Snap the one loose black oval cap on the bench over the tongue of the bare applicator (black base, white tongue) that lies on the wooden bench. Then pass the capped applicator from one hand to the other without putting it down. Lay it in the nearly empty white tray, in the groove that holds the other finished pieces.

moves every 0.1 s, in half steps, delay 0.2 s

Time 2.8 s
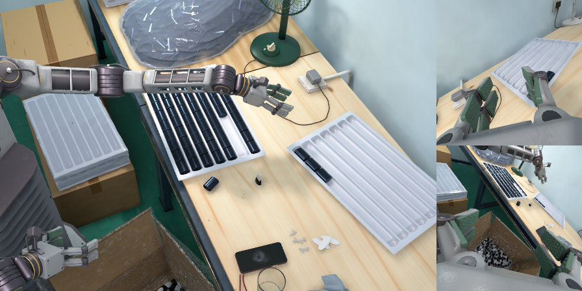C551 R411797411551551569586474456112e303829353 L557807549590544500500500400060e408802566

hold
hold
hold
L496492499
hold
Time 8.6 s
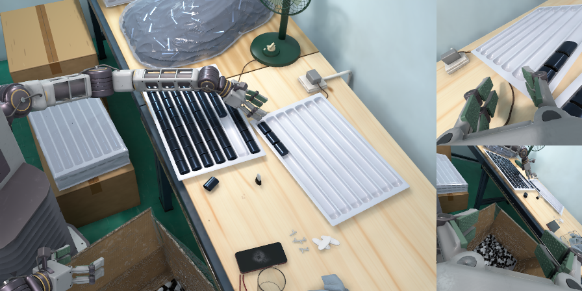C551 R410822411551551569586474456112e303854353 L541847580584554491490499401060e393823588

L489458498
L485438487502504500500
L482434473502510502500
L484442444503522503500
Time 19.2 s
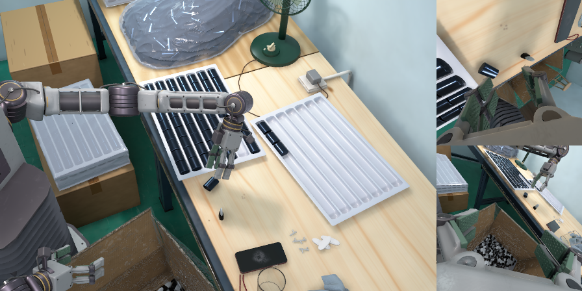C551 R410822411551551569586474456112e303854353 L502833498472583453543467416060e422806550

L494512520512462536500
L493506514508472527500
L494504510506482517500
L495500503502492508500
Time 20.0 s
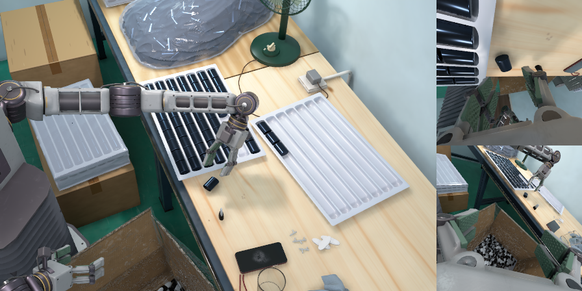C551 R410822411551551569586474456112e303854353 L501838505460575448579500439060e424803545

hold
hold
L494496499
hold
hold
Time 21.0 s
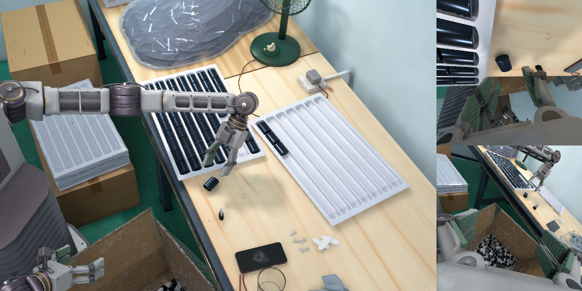C551 R410822411551551569586474456112e303854353 L501839504460576448579500439058e423803546

L483536487
L487530488
L490522492
L492518493
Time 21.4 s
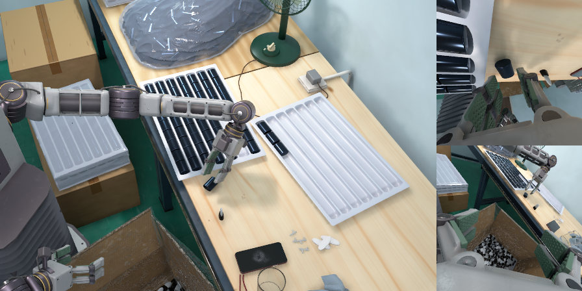C551 R410822411551551569586474456112e303854353 L498846502460576448579500439041e421809549

L493510495
L495506497
L496502499
L496498499
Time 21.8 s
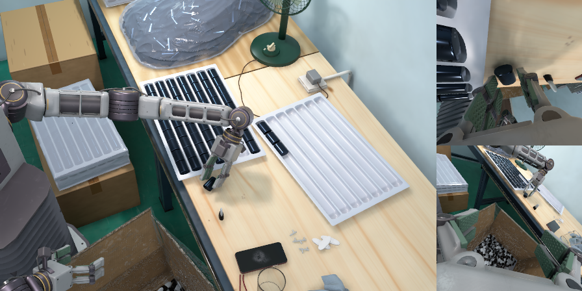C551 R410822411551551569586474456112e303854353 L497851501460576448579500439041e421812549

hold
hold
L496496499500500500460
hold
hold
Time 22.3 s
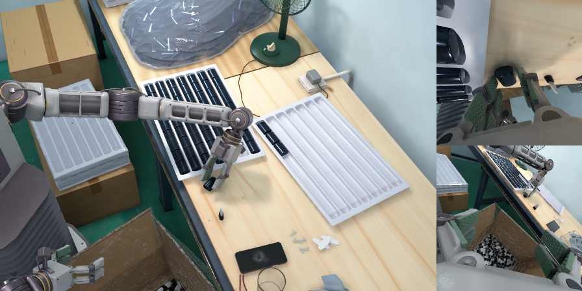C551 R410822411551551569586474456112e303854353 L497852501460576448579500439041e420812549

L498496500
hold
hold
hold
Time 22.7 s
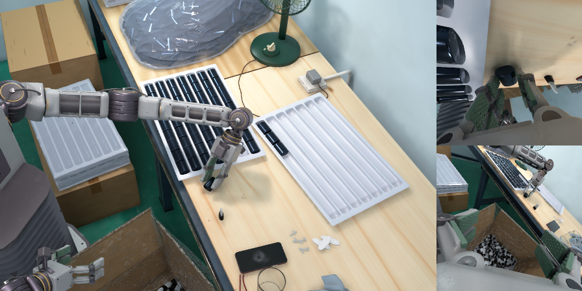C551 R410822411551551569586474456112e303854353 L497852501460576448579500439033e421812549

hold
R506492509497506503460 L496486499
R517486521493512508460 L496474499
R532476534492524512460 L499460496503502495500
R546466541494534518463 L501454494506504490500
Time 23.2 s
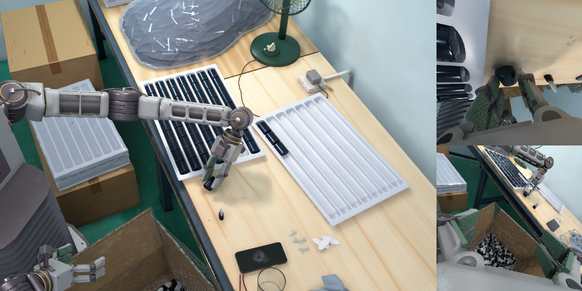C551 R412821412552553567585475454107e304854353 L497850501460576448579500439033e421812549

R556458543496544521500e611470521 L505454485514508481500
R563456537499550523500e618466534 L511462473522510469500
R565460533502554520500e609464540 L516474462530514459500
R565466527506554517500e596464545 L517482457534518452500
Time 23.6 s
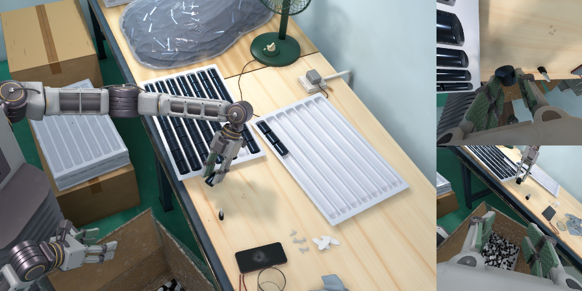C551 R423815421560562550573484433064e322849354 L498842498466583456577497436033e421809551

R562474521507554515500e584468547 L519486455536520447500
R560482520507554513500e574466547 L517488455535520445500
R555490517504552509500e561456528 L509488457533522446500
R548494512503548505500e550444505 L501484457533526446500
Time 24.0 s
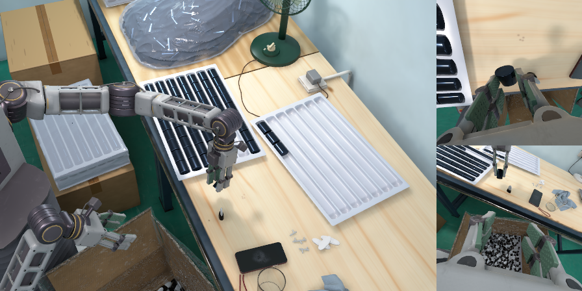C551 R437809426567569528543495410064e343841363 L502839489495598481565489425033e421807551

R528498506503530503500e529456492 L491486459532528448500
R511498502502514502500e512472489 L483488459530530448500
R504498499502508500500e506480489 L479488460530532448500e493512514
R504498499502508500500e504484489 L479490460528532449500
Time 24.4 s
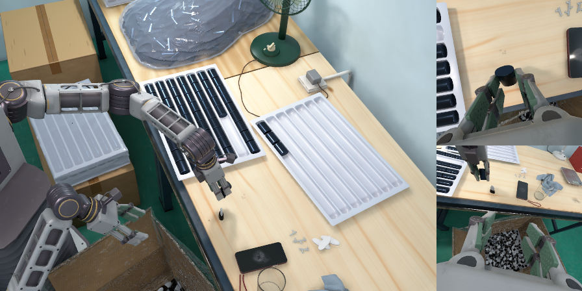C551 R445808429569572511517499401064e354831366 L502837480532595502543487411033e421806554

R506498501500506500500e507484492 L483494461527528453500
R504498501500504500500e505484493 L486496466524524458500
Re501490496 L490500474519518467500
L494500483512512479500
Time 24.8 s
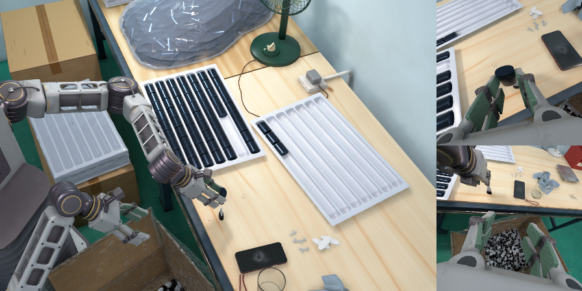C551 R447808429569572508512499401064e355827364 L498836472565576508519494402033e419808557

L496500491506506490500
hold
hold
hold
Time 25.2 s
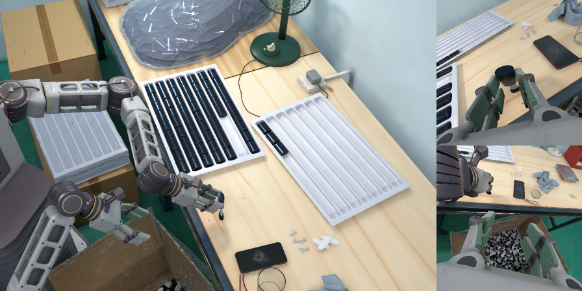C551 R447808429569572508511500401064e355826363 L498837469575565508511500401033e419809558

hold
R498496498
R495494497 L500496500
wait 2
L498496498
hold
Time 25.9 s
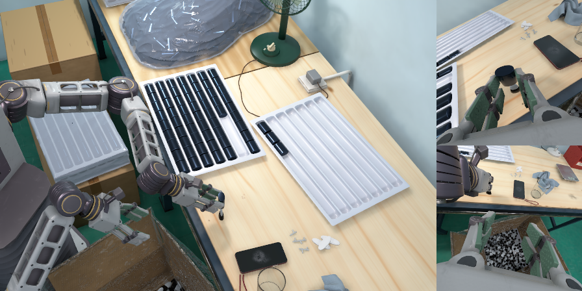C551 R447808429569572508511500401064e355826363 L498837469575566509511500401033e419809558

hold
L498500498500498498500
L497506497
L499516494500496500500
L499522494500496500500
L499530496
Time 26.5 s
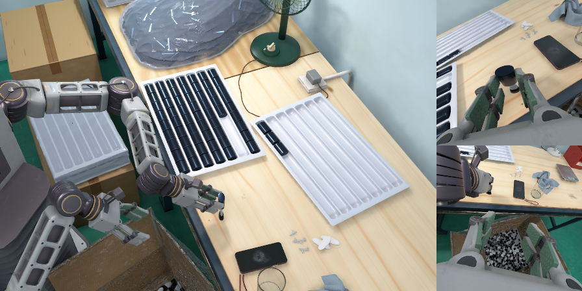C551 R447808429569572508511500401064e355826363 L498838469575565509512500401033e419809557

L498536498500498498500
L498534498
L498528498
L498522498
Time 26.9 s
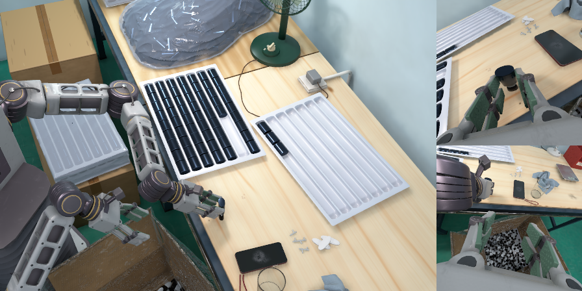C551 R447808429569572508511500401064e355826363 L498845468575565511514500401033e419812556

L498518500
L498512500
L498508500
L498502498
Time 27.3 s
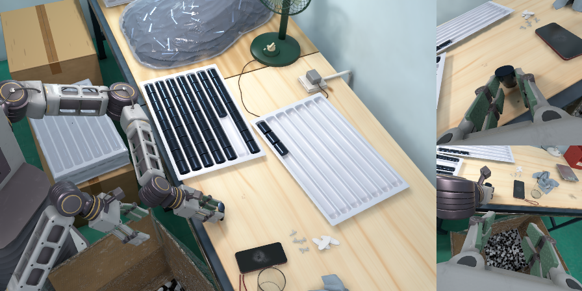C551 R447808429569572508511500401064e355826363 L498851468575565511515500401033e418814555

hold
hold
hold
L498496500500500500513
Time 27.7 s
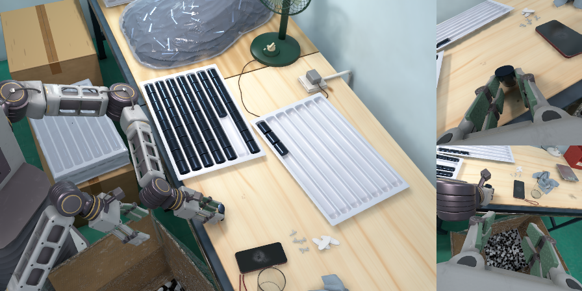C551 R447808429569572508511500401064e355826363 L498852468575565511515499401033e418815555

hold
hold
hold
L498496498
hold
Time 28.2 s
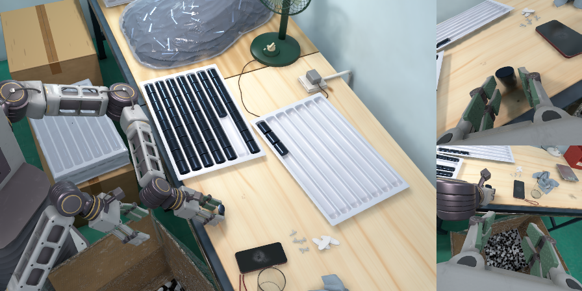C551 R447808429569572508511500401064e355826363 L498852468575565511515499401046e418815556

hold
L494488499
L487476499
L481458498
L477442497498500500500
L477430505495504503500
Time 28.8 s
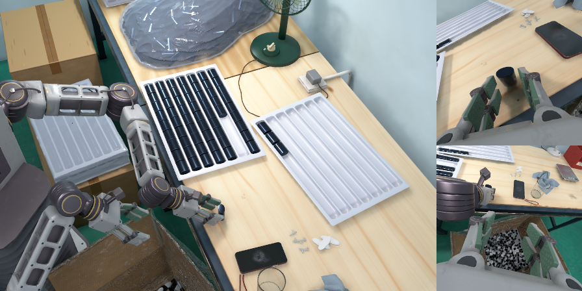C551 R447808429569572508511500401064e355826363 L497850468575565511514499401046e418814556

R498498500 L480424519492508508500
R506504509 L489418541483514514500
R519512520 L496414558475518518500
R534522534 L503416571470522521500
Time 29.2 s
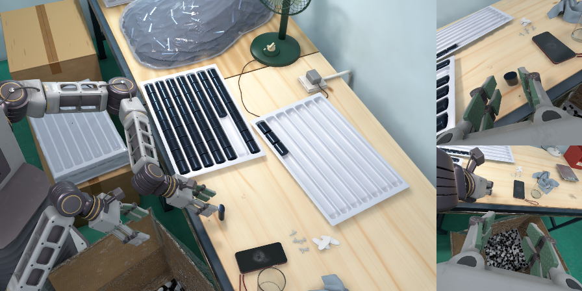C551 R447808429569572508511500401064e355826363 L493837470574567506511496401046e417810560

R546528541 L508422572468524523500
R551534546500498500500 L508426574468524523500
R556536549 L508428572470524521500
R556536551 L508428572470524521500
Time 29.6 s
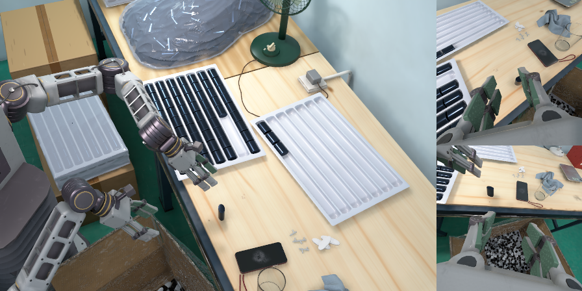C551 R454813435569572508511500401064e358826368 L493820483562576481499477403046e410803578

R556536551e528488543 L508432572468524521500
R556538551e528476535 L506438572468524523500e478482523
R559538553502498498500 L506440572466526524500
R566542559e532468554 L506434576466526524500
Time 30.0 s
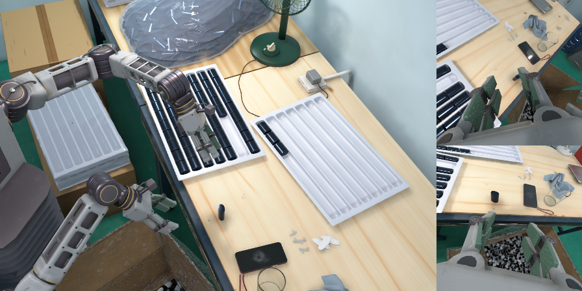C551 R467821446568572508512500401064e364824377 L495806499544577454488455412046e402797589

R571546564e532464563 L505440571468524521500
R569544561500498498500e531462569 L503454553475518516500
R556536551e526462564 L500474529486512511500
R538522535e518468547 L496486511495506505500
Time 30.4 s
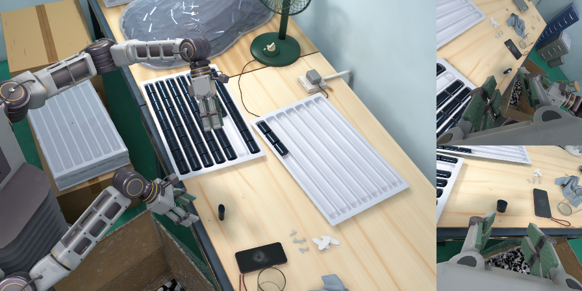C551 R481831459569572509513500401064e371817388 L497793515522569430482433428046e401795591

R523510520e511476530
R508502507e505488515
hold
hold
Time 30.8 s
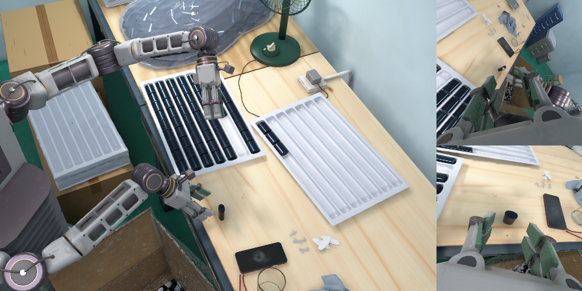C551 R491838467569572509513499401064e375811397 L498790519514564425482427434046e402795589

hold
R502504500500500500482
R508512500 L498496498
R517522502e503490522
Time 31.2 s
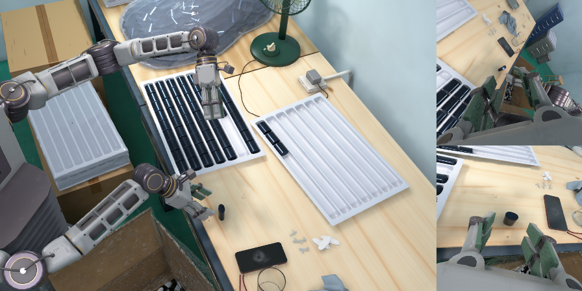C551 R491838467569572509514500401064e375810397 L498790519514565425482427434046e402795589

R523530501e506484525
R522530499e504488528
R518526500
R513518501
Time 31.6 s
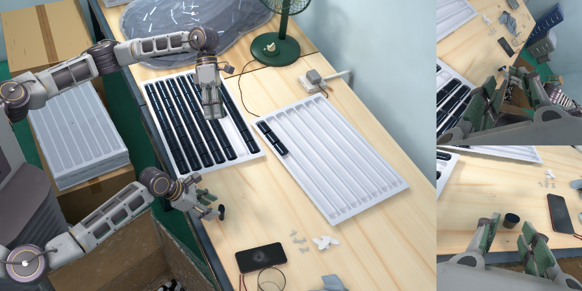C551 R496844468569572509514499401046e376809401 L498790519514565425482427434046e402795589

R508516500
R504510499
R502504500
hold
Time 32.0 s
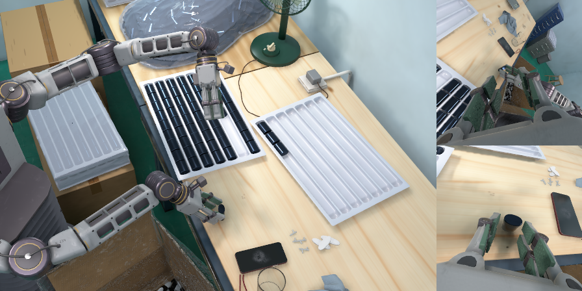C551 R499849468569572509514500401046e376809405 L498790519514565425482427434046e402795589

R498496498
R498496498
hold
R496496499500500500460
R496496499500500500460
R498496498502500500460
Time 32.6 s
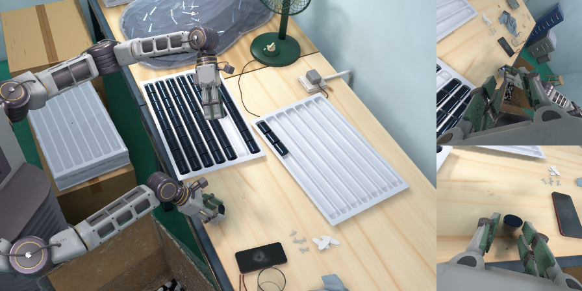C551 R500850468569572509514500401046e376809406 L498790519514565425482427434046e402795589

R498496498502500500467
hold
hold
R496502499
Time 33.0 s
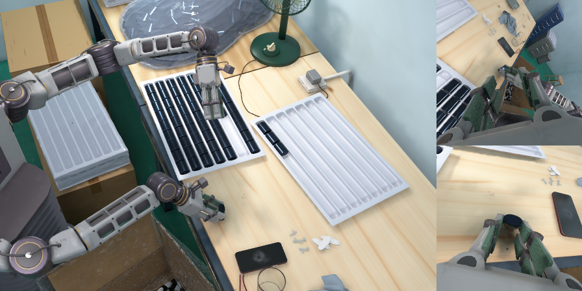C551 R500850468569572510514500401033e376809406 L498790519514565425482427434046e402795589

R496508499
R496514499
R496520499
R498524498
R498526498499500504500
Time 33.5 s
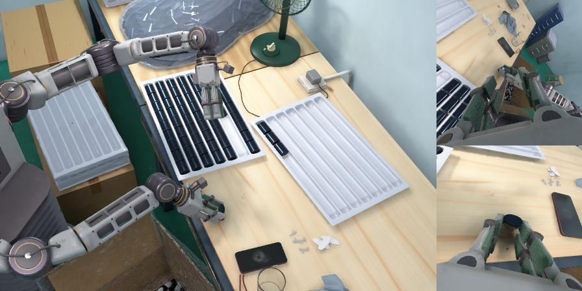C551 R500850468570571510514500401033e376809406 L498789519514565425482427434046e402795589

R498526498
hold
L500498498
hold
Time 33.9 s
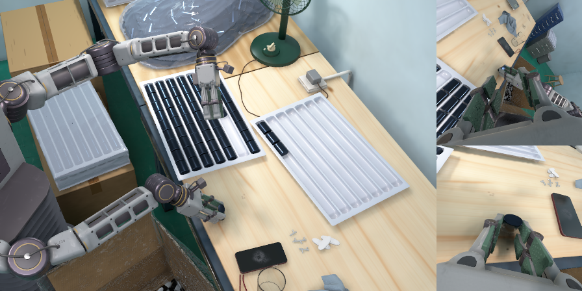C551 R500850468571570510514500401033e376810406 L498789519514565425482427434046e402795589

R497526497
R497528497
R497530497
R495530497
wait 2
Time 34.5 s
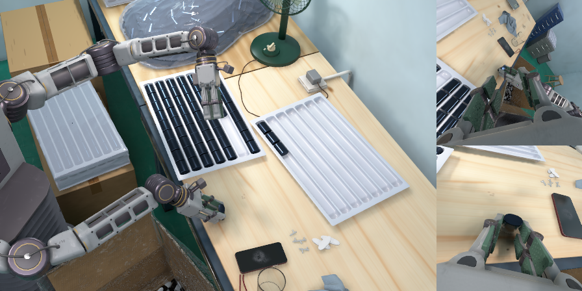C551 R500851468571570510514500401033e376810406 L498789519514565425482427434046e402795589

hold
R497514497 L498498500500500500534
R495504497
R495484497499500504500
R495460497500500500500
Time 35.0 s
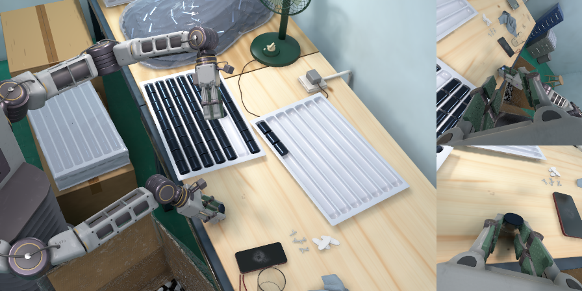C551 R500851468570571510514500401033e376810406 L498790519514565425482427434056e402795589

R496434501
R495428503503500497500
R491432514513496493500
R489436525522490489500 L498498498
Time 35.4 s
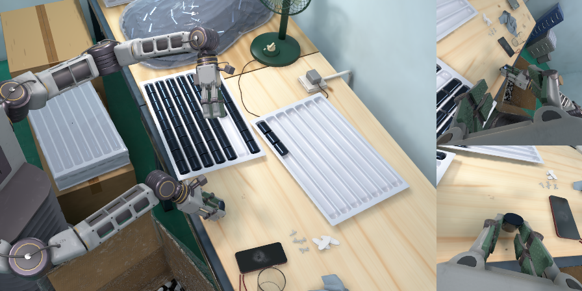C551 R500845468570571510514500401033e376807404 L498790519514565425482427434080e402795589

R484442540534486486500 L500502492
R481442553545482482500 L501510485
R478442560551480479500 L501520477
R479442562553478478500 L502528471
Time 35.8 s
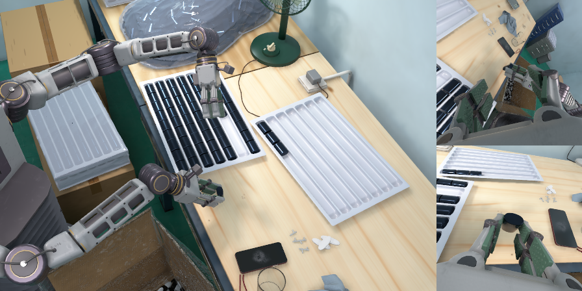C551 R497830475574561528522517404033e375809397 L498790518514565425482427434080e402795588

R480446560551478481500 L503534467
R481452551545482482500 L503534469
R483464536534486486500 L503524475
R489474523523492491500 L500512484
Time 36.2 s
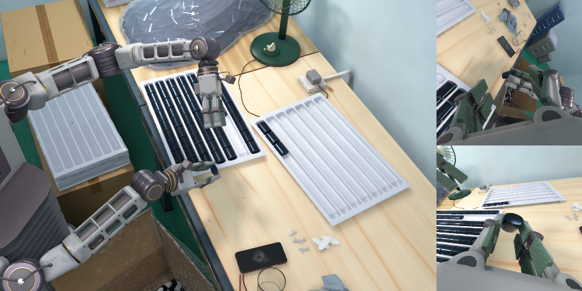C551 R494820486575538554538542418033e373817395 L499796513514565425482427434080e403797588

R494484510511496495500 L498504490
hold
hold
hold
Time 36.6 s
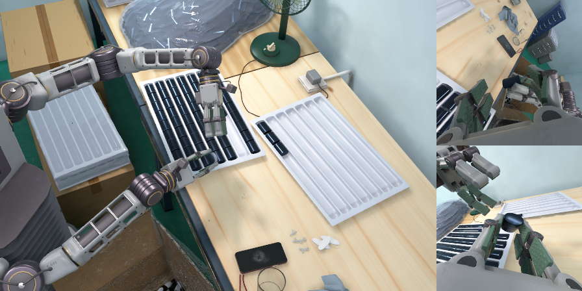C551 R493815492573522564546553429033e371821395 L500801509514565425482427434080e404798587

L499502494500500500488
L499510486
L500520473500498502500
L501524467
L501524469
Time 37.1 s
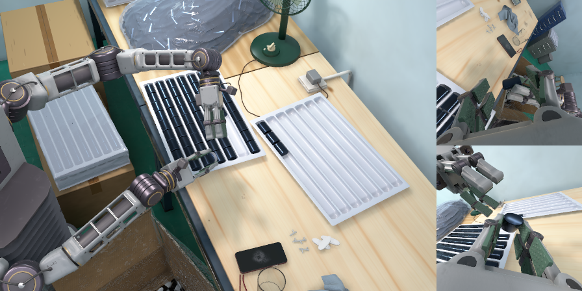C551 R493815492573522565547553429033e371821395 L500802508514565425482427434068e404799586

L502520473500500500500
L502514479
L500510484
L499506488
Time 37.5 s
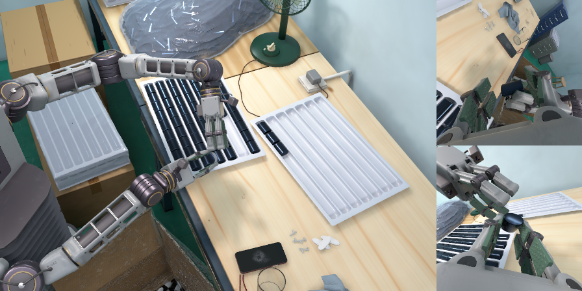C551 R493815492573522565547553429033e371821395 L501808502514565425484427434068e406801584

L498502490
hold
hold
hold
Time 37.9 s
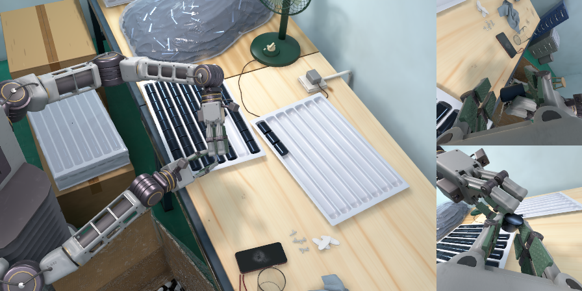C551 R493815492573522565547553429033e371821395 L502810499514565425484427434068e406802583

L496496499500500500479
hold
hold
hold
L498496498
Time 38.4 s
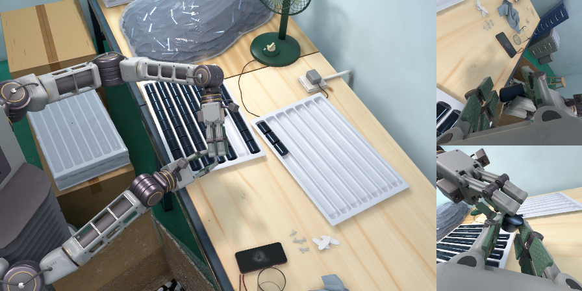C551 R493815492573522565547553429033e371821395 L501810499514565425484427434051e406802583

hold
hold
hold
R496496501500500498517
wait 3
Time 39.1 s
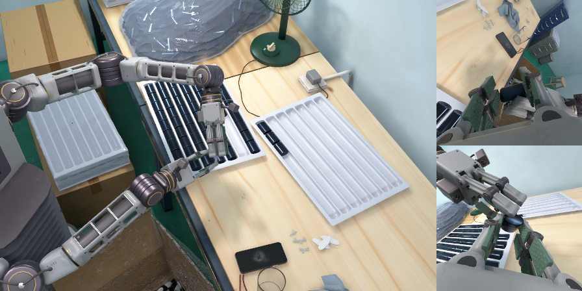C551 R493815492573522564547553429033e371821395 L501810499514565425484427434050e406802583

hold
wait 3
R486494491
R475490479 L500496500
R457484462 L510500500505494497500
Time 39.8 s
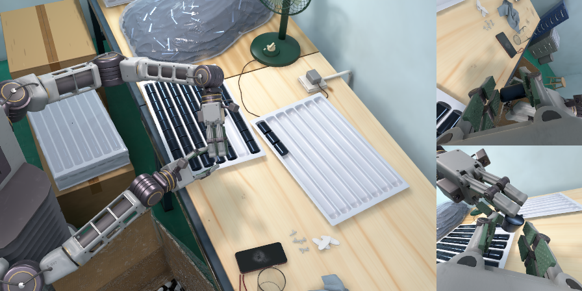C551 R493815492573522564547552429050e371821395 L501810499514565425484427434050e406802583

R439478448 L525504501512486491500
R422476433 L548512504521476485500
R413472423 L567516508528466479500
R414472425500498502500 L580518511534460476500
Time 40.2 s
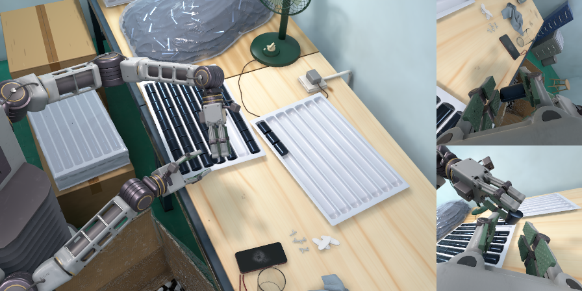C551 R485812485574522564547552429050e367826386 L504811499519567429485430430050e407802582

R421474431 L587518514535456474500
R440480450e463504443 L585522516537456471500
R460486466e475500462 L580522519537458471500
R475490481e487498478 L575524523536460470500
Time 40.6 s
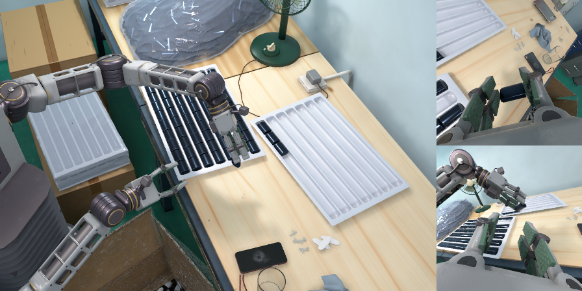C551 R467807469573522564547552429050e356831369 L521816501546576454497450414050e411800577

Re494500491 L567526526536462468500
L562530531536464468500
L561528534538464467500
R496498499 L557530535537464465500
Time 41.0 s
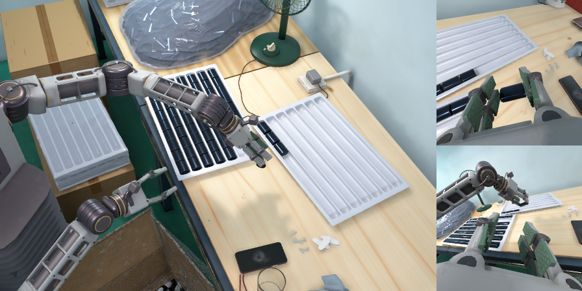C551 R462805465573522565547552429050e352831364 L537822506570571490515472405050e416800568

L547526529532470468500e523510438
L538522524527476474500e522500440
L534516523526478478500e521486436
L527512519520482481500e521476438
